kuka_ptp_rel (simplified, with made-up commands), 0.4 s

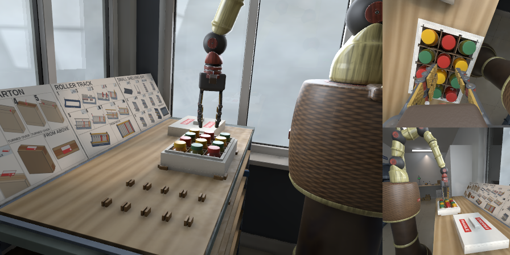R joints -7 13 49 97 -4 19 74, 486 50 159, 1 -2 -100, -89 -45 0, 47. Torso joints 418. Base. Camera 102 972 395, 43 -87 -26, -89 -46 6

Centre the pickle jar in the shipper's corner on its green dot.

PTP_REL {A1 9.72, A2 -1.44, A3 1.80, A4 3.13, A5 3.93, A6 -2.90, A7 1.02}
